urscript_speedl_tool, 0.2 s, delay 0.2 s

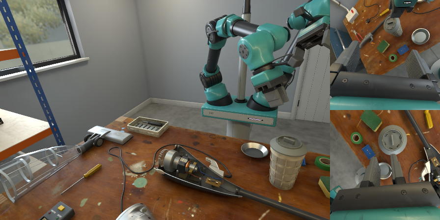R 333 256 542, 30 86 -42, -82 0 -58, 24. L 474 132 634, -47 66 -59, -27 53 81, 94. Camera 540, -5 41 91, 99 11 0

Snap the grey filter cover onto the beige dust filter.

speedl(in_tool([0.002, 0.000, -0.002, -0.01, 0.02, -0.02]), a=5) # right
rq_move(191) # right
speedl(in_tool([0.000, 0.000, 0.000, 0.00, 0.00, 0.00]), a=5) # left
rq_move(0) # left
